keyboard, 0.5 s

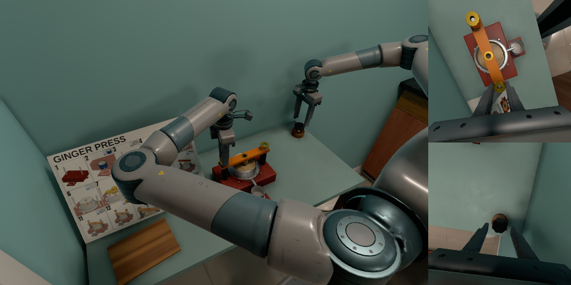R 389 747 943, 0 100 0, -44 0 90, 63. L 7 675 632, 0 100 0, 22 0 -98, 32. Base. Camera 841, -3 68 73, 100 4 0

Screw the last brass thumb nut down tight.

L> e58 x5
